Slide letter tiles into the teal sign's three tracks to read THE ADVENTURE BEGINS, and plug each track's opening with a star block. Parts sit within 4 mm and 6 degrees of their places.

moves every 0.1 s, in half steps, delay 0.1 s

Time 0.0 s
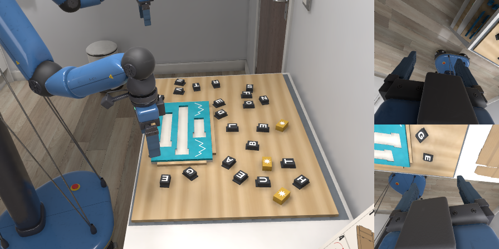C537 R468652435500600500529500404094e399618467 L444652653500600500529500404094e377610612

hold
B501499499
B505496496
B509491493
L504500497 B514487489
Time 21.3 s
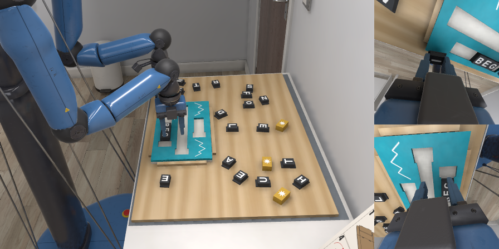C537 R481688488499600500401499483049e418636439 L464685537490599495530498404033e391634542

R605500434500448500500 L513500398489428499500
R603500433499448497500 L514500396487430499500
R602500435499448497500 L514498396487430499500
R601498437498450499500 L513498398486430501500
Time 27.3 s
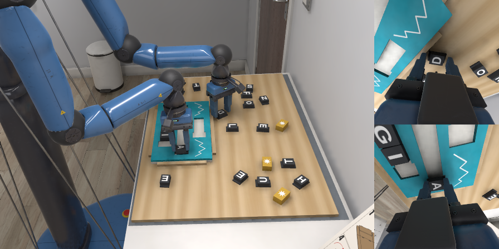C537 R485692475504599488600496499033e416637437 L521696527500600500584500555049e442632538

R503506504518500505500 L497500501500500500500
R503510499518500501500
R502510501510500499500 L500500500
R501506514504500500500
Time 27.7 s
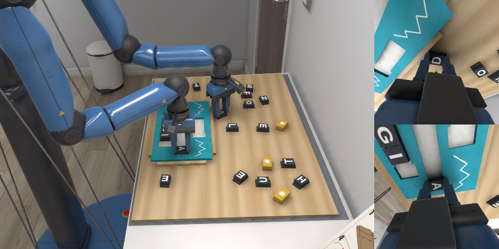C537 R485694475500600498600500499033e416637437 L521696527500600500583500555033e441632538

R501502530 L502500501500500500491
R501502539 L500498500
R501502539503500499516 L500494500
R499502527 L500484500
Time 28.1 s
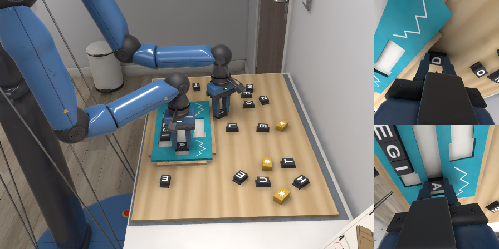C537 R485694482500600499600500499033e418636438 L521696527500600500583500555033e442632538

R500500512 L499472502500502500500
R500500504 L496462503500514500500
L493458505498532499500
R498496499 L486468508498562499500
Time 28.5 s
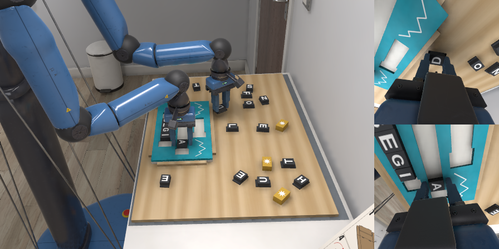C537 R485694484500600500600500499049e420636439 L520689528500600500588500548033e441632538

R498490499 L478482511498588499500
R500480500 L478490506497600496500
R503472499 L478490502498602495500
R516472495 L481484494498604495500
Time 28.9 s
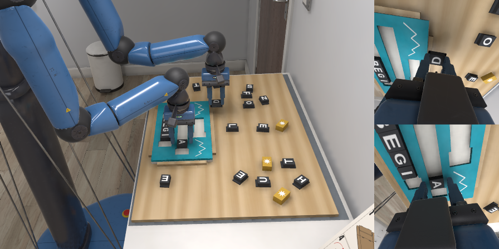C537 R485691484500600500600500499049e419636439 L516685529502600497599498485033e436633539

R536476488503502499500 L481476485500604496500
R570476477507502499500 L480472473500602496500
R601470469512502500500 L481472464499602493500
R615464465513504498500 L479474454499602493500
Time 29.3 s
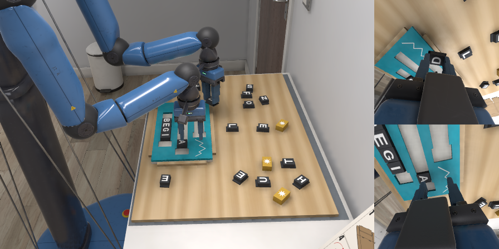C537 R497686481500600504600500498049e424636441 L512680525504600495559494419033e432634539

R615462465513504498500 L479474447501602494500
R613462464512502500500 L476472436502602492500
R613462464512502500500 L472472427500600491500
R613460464513504498500 L466472417500602491500
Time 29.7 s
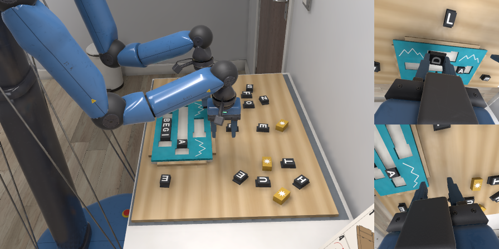C537 R522678473501599514600500496049e443631444 L507674513505600493485494401033e429635537

R613460464513504498500 L460472412501602489500
R613462464513504498500 L455472407502602488500
R613462464510504499500 L450472404501600489500
R607462468510504499500 L446474407503594490500
